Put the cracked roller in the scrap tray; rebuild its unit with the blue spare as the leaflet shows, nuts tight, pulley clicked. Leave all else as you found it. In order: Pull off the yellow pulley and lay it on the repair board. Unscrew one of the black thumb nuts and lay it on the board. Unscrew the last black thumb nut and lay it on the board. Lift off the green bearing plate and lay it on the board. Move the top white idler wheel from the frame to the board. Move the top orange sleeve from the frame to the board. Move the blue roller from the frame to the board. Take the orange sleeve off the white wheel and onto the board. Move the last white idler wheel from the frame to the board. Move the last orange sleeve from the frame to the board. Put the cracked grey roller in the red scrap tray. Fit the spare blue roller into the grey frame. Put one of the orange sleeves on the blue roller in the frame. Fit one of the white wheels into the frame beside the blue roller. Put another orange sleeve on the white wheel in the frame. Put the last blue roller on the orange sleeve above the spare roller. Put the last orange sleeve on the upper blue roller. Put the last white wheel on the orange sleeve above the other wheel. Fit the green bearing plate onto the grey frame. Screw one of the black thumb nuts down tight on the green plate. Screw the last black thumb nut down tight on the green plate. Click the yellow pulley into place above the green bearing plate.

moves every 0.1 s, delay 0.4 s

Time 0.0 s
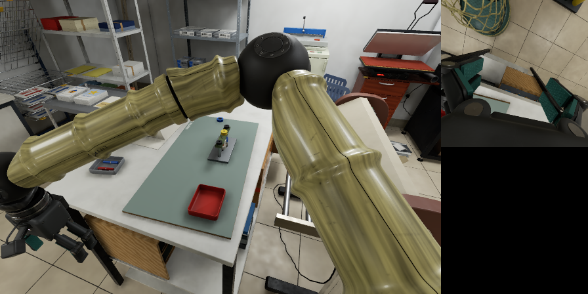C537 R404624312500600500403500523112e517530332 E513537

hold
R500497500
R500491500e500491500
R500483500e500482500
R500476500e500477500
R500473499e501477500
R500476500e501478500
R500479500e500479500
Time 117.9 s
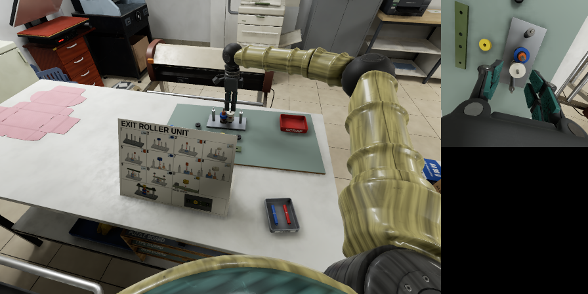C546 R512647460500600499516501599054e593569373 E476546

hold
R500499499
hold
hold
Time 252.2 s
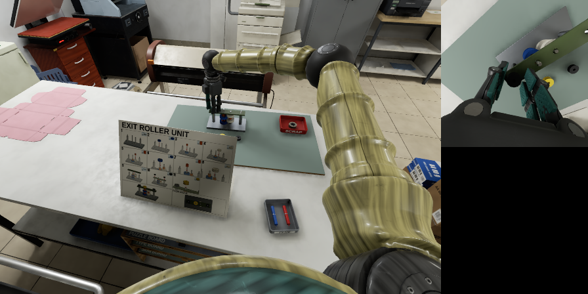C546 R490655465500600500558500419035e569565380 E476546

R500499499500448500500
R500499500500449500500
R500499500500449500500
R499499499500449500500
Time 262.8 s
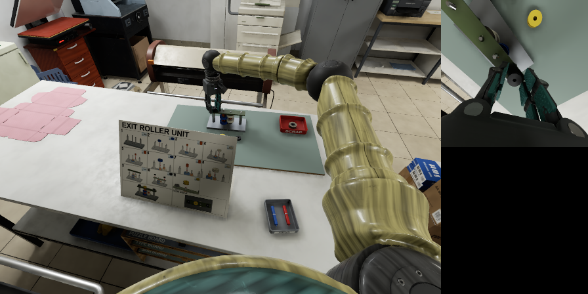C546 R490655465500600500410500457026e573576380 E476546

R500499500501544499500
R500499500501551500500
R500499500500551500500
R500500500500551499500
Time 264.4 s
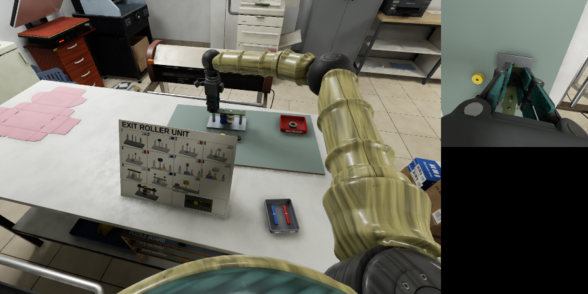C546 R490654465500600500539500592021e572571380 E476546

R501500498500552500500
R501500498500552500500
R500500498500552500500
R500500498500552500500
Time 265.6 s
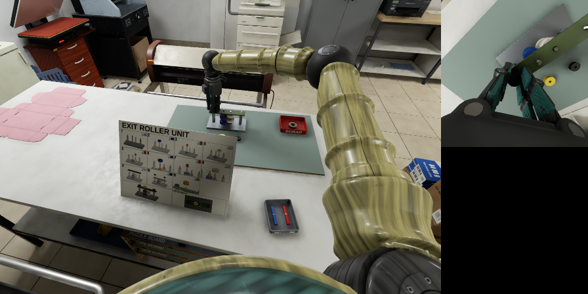C546 R490655465500600500537500407021e570566380 E476546

hold
hold
R500500499500500500513
hold
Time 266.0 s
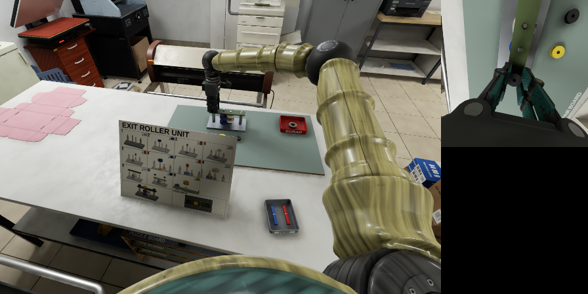C546 R490655465500600500469500405021e568563380 E476546

hold
hold
R499499499500499500500
R499499499500484500500
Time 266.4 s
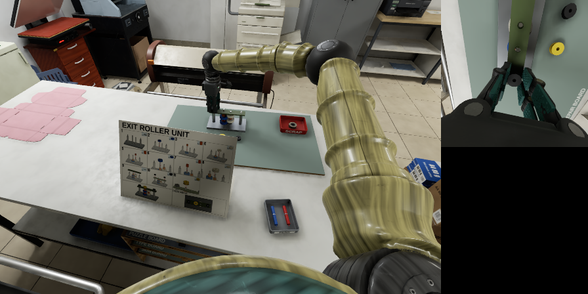C546 R490655465500600500466500406033e568563380 E476546

R499499500500463500500e503508500
R499500500500452500500
R500501500500449500500
R500500499500448500500
R500499499500448500500
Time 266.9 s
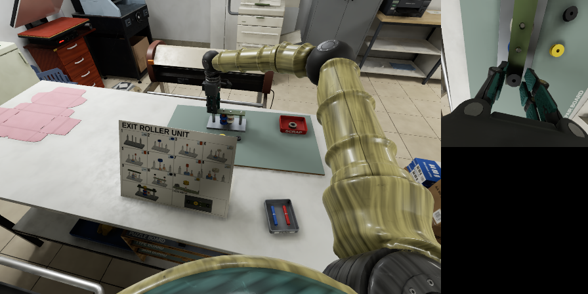C546 R490655465500600500476500403034e569563380 E476546

R499498499500449500500
R499499500500449500500
R500500500500448500500
R500500500500448500500
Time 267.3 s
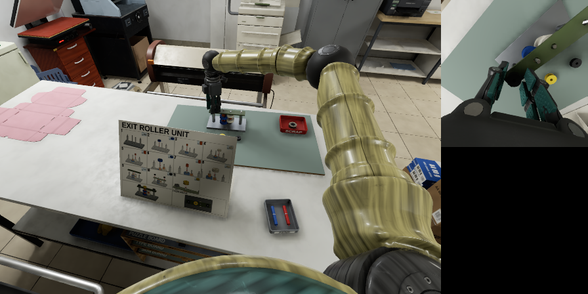C546 R490655465500600500549500413034e570566380 E476546

R500500499501449500500
R500499499501449500500
R499499499500449500500
R499499500500448500500e502507500
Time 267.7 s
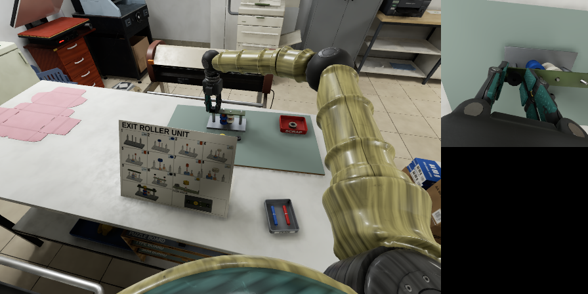C546 R490655465500600500596500474034e570568380 E476546

R499499500500448500500
R500500499500449500500
R500500499500449500500
R499499499500448500500
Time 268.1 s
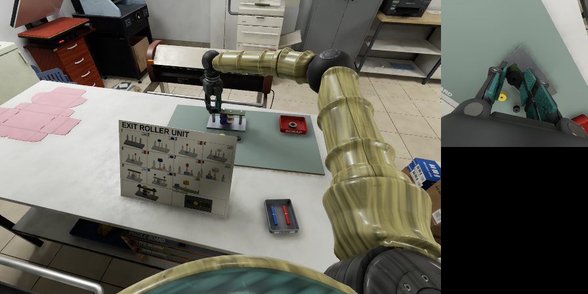C546 R490655465500600500587500549034e571569380 E476546

R499499500500448500500
R499499500500449500500
R500499499500449500500
R500499499500448499500
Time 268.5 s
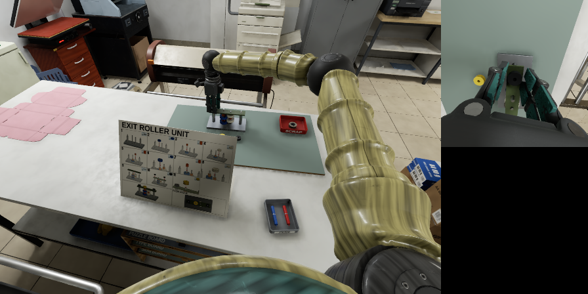C546 R490655465500600500527500596034e572571380 E476546

R500500499500448499500e502506499
R499499500500449500500
R499500500500449500500
R499499500500448500500
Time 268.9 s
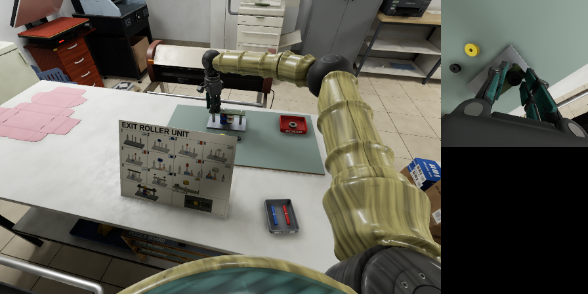C546 R490654465500600500451500587035e572572380 E476546

R499499499500448500500
R499499499500449500500
R500499499500464500500
R500499500500485500500
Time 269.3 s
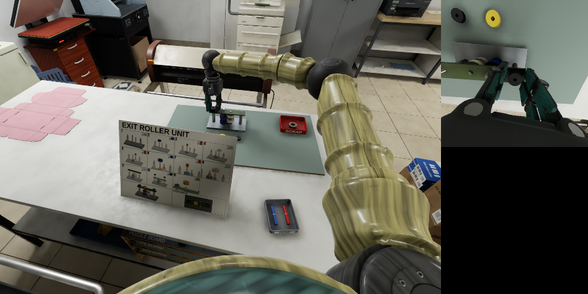C546 R490655465500600500404500527034e572574380 E476546

hold
R499500499
hold
hold
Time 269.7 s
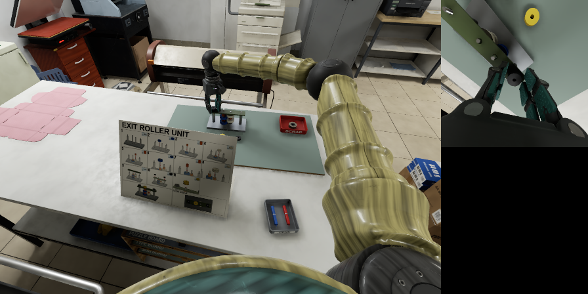C546 R490655465500600500409500459034e573575380 E476546

R500499499500500500465
hold
hold
hold
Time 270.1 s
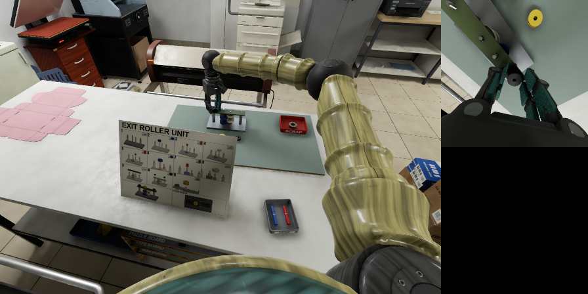C546 R490655465500600500410500456035e572575380 E476546

R500499500500507500500
R500499500500527500500
R500499500500544500500
R500499500500550500500e500499500
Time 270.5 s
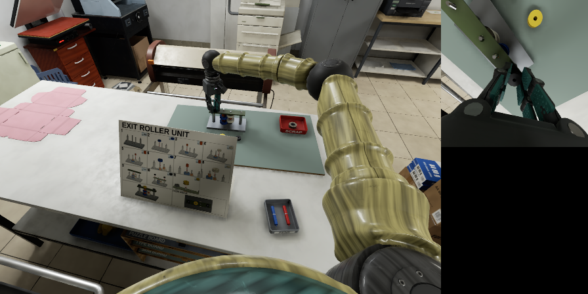C546 R490655465500600500410500456022e573575380 E476546

R500499500500552500500
R500499500500552500500
R500500500500552500500
R500500500500552500500
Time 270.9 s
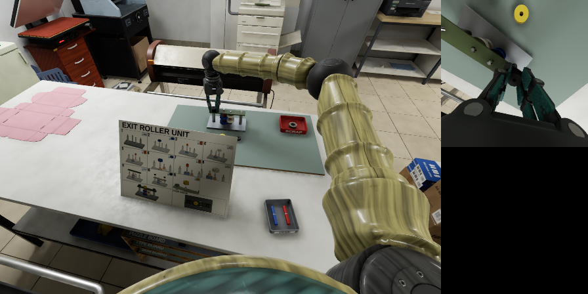C546 R490655465500600500400500491022e572574380 E476546

R500500500500551500500e500500500
R501500500500551500500
R501500499500552500500
R501500499500552499500
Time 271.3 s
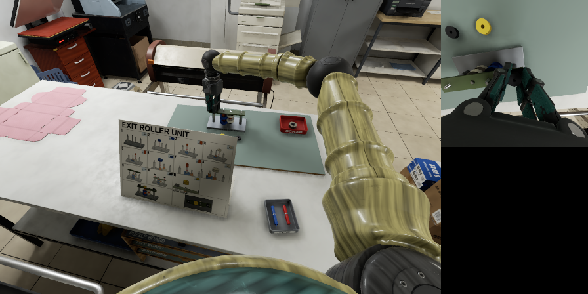C546 R490654465500600500423500564022e572573380 E476546

R501500499500552499500
R501500499500552500500
R501500499500551500500
R501500499500551499500e499499500
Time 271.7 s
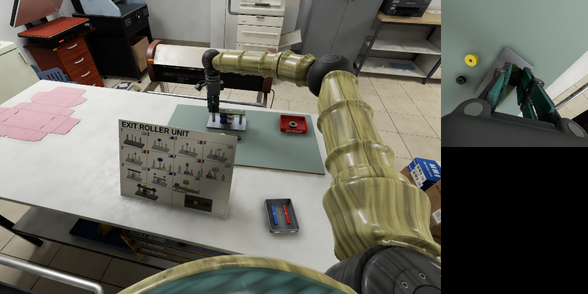C546 R490654465499600500491500600022e572572380 E476546

R501500498500552499500
R501500498500552500500
R501500498500551500500
R500500498499551500500
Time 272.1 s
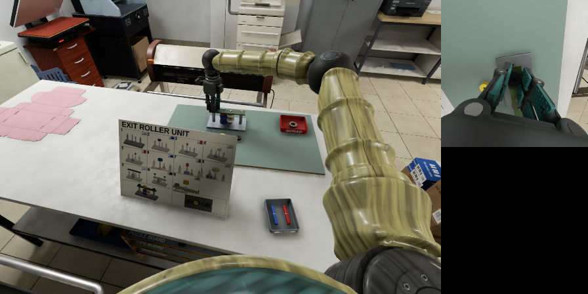C546 R490654465500600500564500577022e571569380 E476546

R500500498499552500500
R500500498500552500500
R500500498500552500500
R500500498500551500500
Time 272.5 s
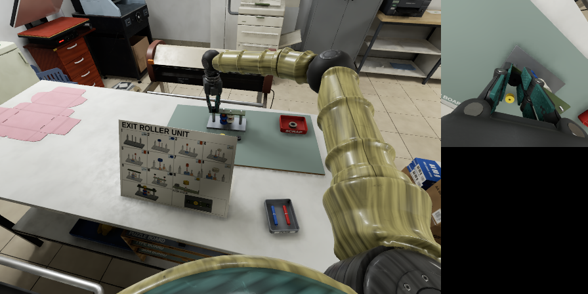C546 R490654465500600501600500509022e571569380 E476546

R500500498500551500500e500498500
R500500498500552500500
R500500498500552500500
R500500499500551500500
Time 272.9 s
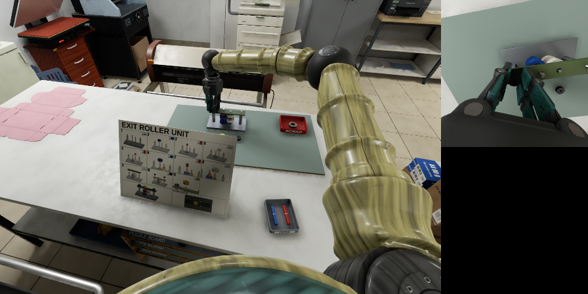C546 R490654465500600500576500436021e570566380 E476546

R500500499500545500500
R500500499500526500500
hold
hold
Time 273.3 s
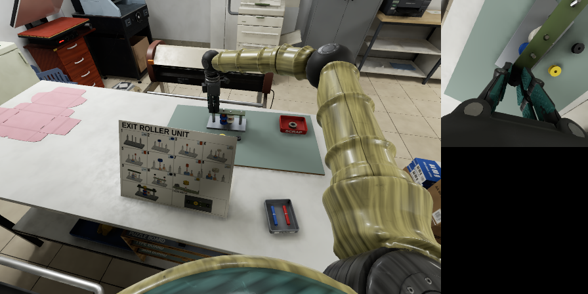C546 R490655465500600500509500400021e569565380 E476546

R500500499500500500513
hold
hold
hold
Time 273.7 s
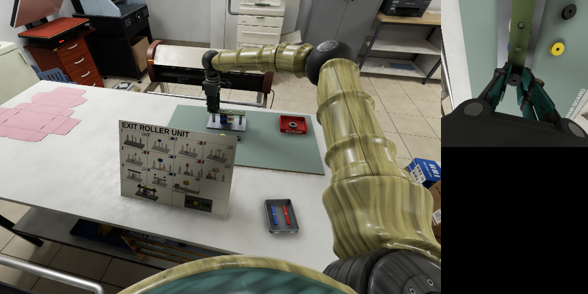C546 R490655465500600500467500406021e568563380 E476546

R499499499500499500500
R499500499500484500500
R499500500500464500500
R500499500500452500500
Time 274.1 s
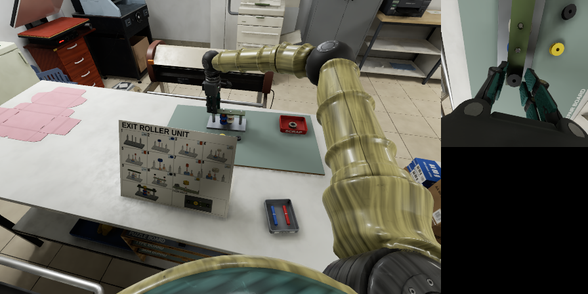C546 R490655465500600500467500406035e569563380 E476546

R499499500500449500500
R499500499500448500500
R500500499500448500500e504508500
R500499499500448500500
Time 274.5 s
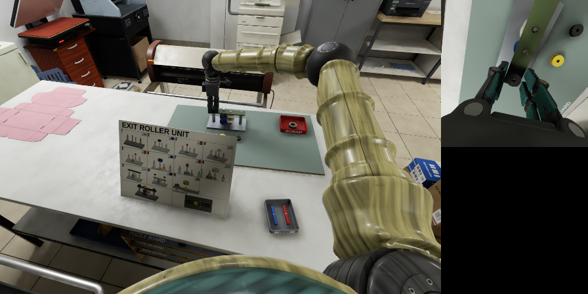C546 R490655465500600500502500400035e569564380 E476546

R500499500500449500500
R499500500500449500500
R499500499500448500500
R500499499500448500500
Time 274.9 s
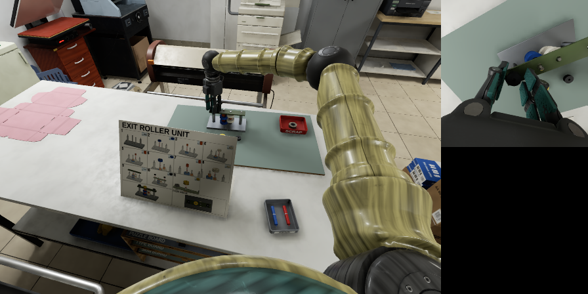C546 R490655465500600500573500431035e570567380 E476546

R500498500500449500500
R500499500500449500500
R499500499500448500500
R499500499500448500500e502506500
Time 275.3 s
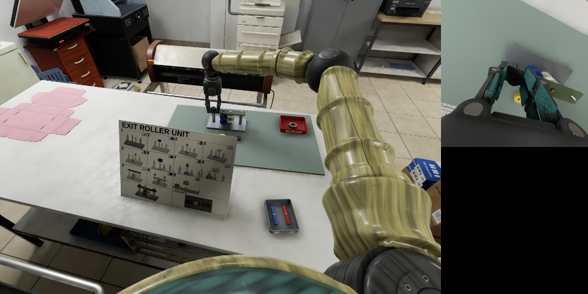C546 R490655465500600500600500503035e570569380 E476546

R500499499500449500500
R500499500500449500500
R499499500500448500500
R499499499500448500500
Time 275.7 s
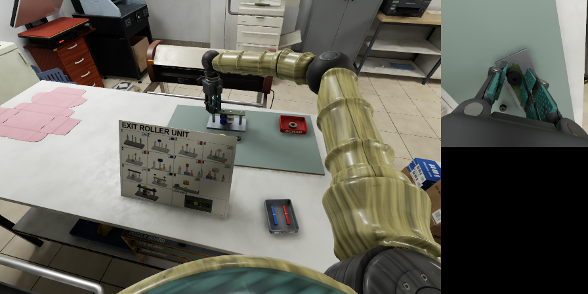C546 R490655465500600500569500573035e571570380 E476546

R499499499500449500500
R500499499500449500500
R500500500500448500500
R499500500500448500500e501507500
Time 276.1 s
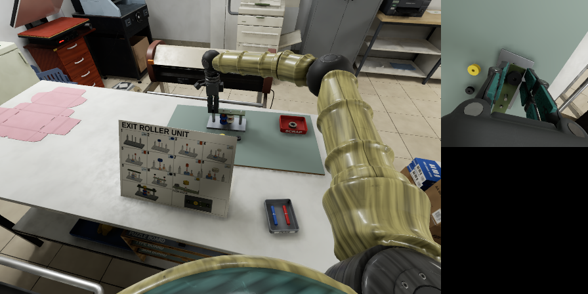C546 R490655465500600500497500600035e571572380 E476546

R499499499500449500500
R499499499500464500500
hold
R499500499500497500500
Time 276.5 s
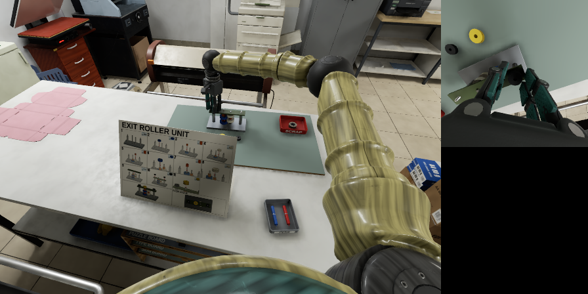C546 R490654465500600500427500569035e572572380 E476546

hold
hold
R500500500500501500465
hold
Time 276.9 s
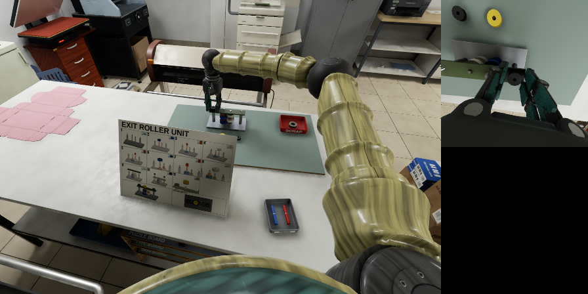C546 R490654465500600500406500533035e572574380 E476546

hold
R500499499
hold
R500499499500515499500
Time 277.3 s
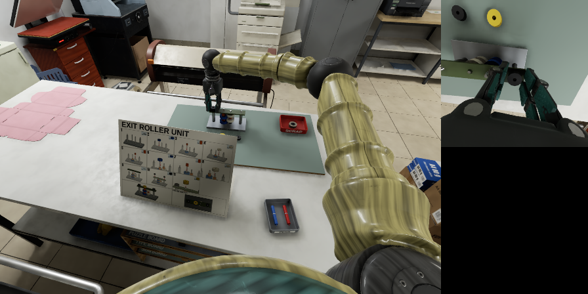C546 R490654465500600500406500533027e572574380 E476546

R500499499500535499500
R500499499500547500500
R500499499500550500500
R500499499500550500500
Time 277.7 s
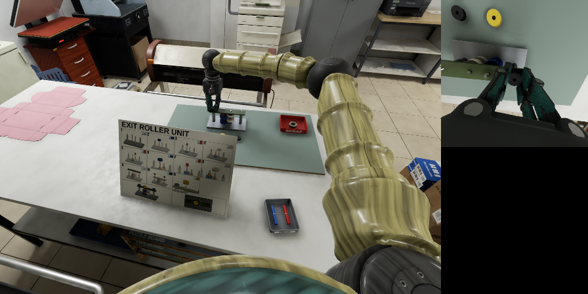C546 R490654465500600500407500536021e572574380 E476546

R500499499500549500500
R500499499500549500500e499499501
R500499499500550500500
R500499499500550500500
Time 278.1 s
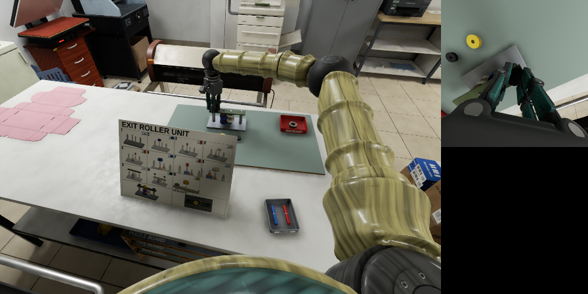C546 R490654465500600500452500587021e572572380 E476546

R500499499500550500500
R500499499500550500500
R500499499500549500500
R500499499500549500500e500499500
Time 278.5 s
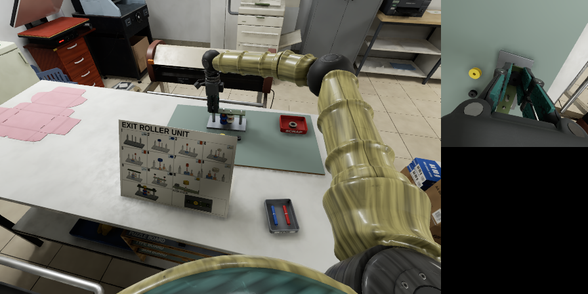C546 R490655465500600500525500597021e572571380 E476546

R500499499500550500500
R500499499500550500500
R500499499500550500500
R500499499500550500500
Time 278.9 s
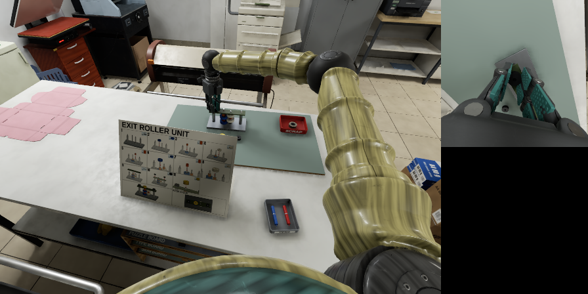C546 R490654465500600500584500554021e571569380 E476546

R500500499500550500500
R500500499500550500500
R500500499500550500500
R500500499500550500500e499497500
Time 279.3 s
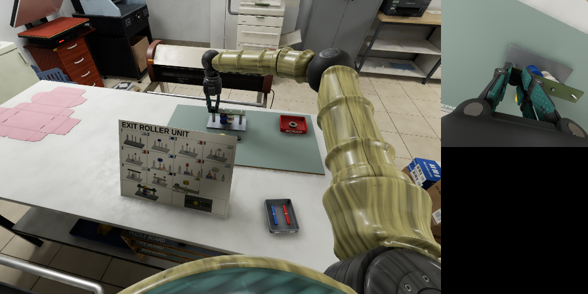C546 R490654465500600500598500481021e571568380 E476546

R500500499500550500500
R500500499500550500500
R500500499500538500500
R500500499500518500500
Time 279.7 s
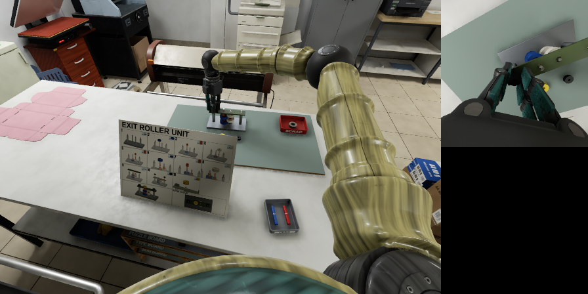C546 R490655465500600500559500419021e570566380 E476546

R500499499500506500500
hold
R500499499500502500519
hold
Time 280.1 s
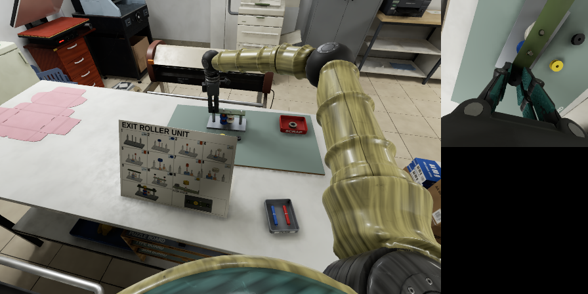C546 R490655465500600500503500400022e569565380 E476546

hold
hold
hold
R499495499
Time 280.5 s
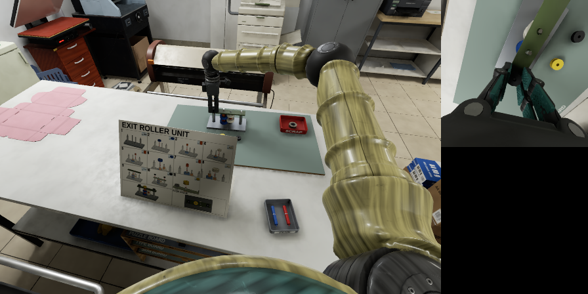C546 R490655465500600500502500400028e569564380 E476546

R499488499
R502484497500490500500
R507486492500475500500
R512491487500465500500
R517496483500461500500e527500494
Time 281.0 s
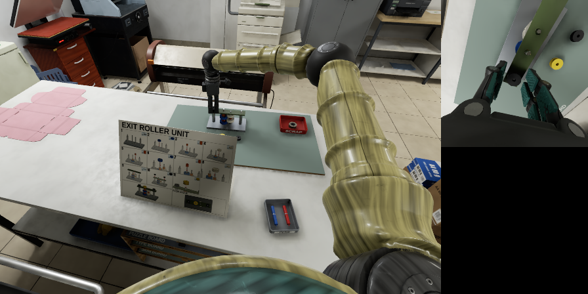C546 R490654465500600500501500400041e569564380 E476546

R519499481500460500500e530503493
R519500480499460500500
R518500480499460500500
R518500480500460500500
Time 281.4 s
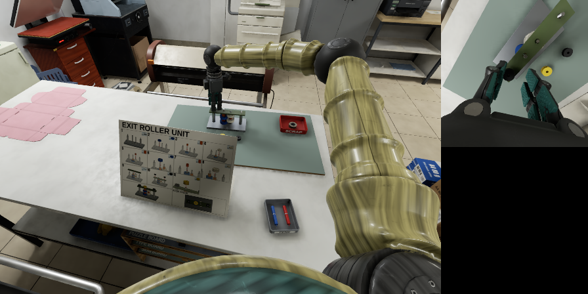C546 R493649462500600500532500405041e575561378 E476546

R519499480500460500500
R519499480499460500500
R519499480499460500500
R518500480500459500500e527505488
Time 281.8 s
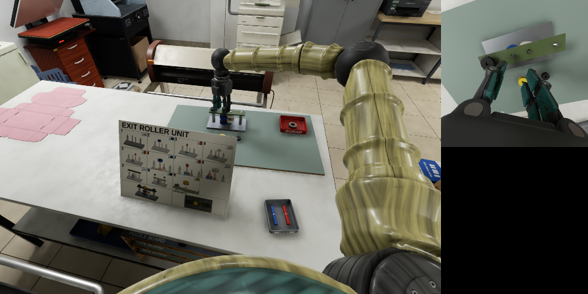C546 R501649453500600500581500441041e587562374 E476546

R518500480500459499500e526507488
R518501481500460499500e522503489
R516503483499460500500e519502490
R513507485499460500500e517506491
